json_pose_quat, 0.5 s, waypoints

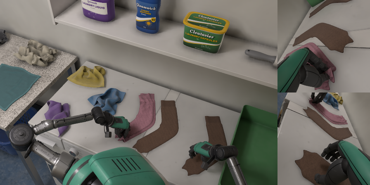R 529 -64 901, 0 1 -100, 19 98 1, 49, tips 15 15 124, 21 78 126, 4 79 125, -12 79 121, -27 81 109. L 413 304 868, 1 1 -100, -87 49 -1, 0, tips 14 -36 125, 21 -51 126, 4 -51 125, -13 -47 122, -28 -49 109. Base. Camera -160 -311 2066, 52 46 -72, 67 -74 0
{"right": {"position": [0.529, -0.064, 0.901], "rotation": [0.001, 0.093, 0.996, 0.005], "gripper": 0.049, "thumb": [0.015, 0.015, 0.124], "index": [0.021, 0.078, 0.126], "middle": [0.004, 0.079, 0.125], "ring": [-0.012, 0.079, 0.121], "little": [-0.027, 0.081, 0.109]}, "left": {"position": [0.413, 0.304, 0.868], "rotation": [0.008, -0.505, 0.863, -0.001], "gripper": 0.000, "thumb": [0.014, -0.036, 0.125], "index": [0.021, -0.051, 0.126], "middle": [0.004, -0.051, 0.125], "ring": [-0.013, -0.047, 0.122], "little": [-0.028, -0.049, 0.109]}, "base": [0.000, 0.000, 0.000]}

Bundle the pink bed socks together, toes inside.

{"right": {"index": [0.021, 0.079, 0.125], "middle": [0.004, 0.078, 0.125], "little": [-0.028, 0.080, 0.109]}, "left": {"position": [0.417, 0.304, 0.878], "rotation": [0.003, -0.512, 0.859, -0.002], "thumb": [0.020, -0.076, 0.104], "index": [0.019, -0.029, 0.115], "middle": [0.005, -0.040, 0.120], "little": [-0.027, -0.049, 0.109]}}
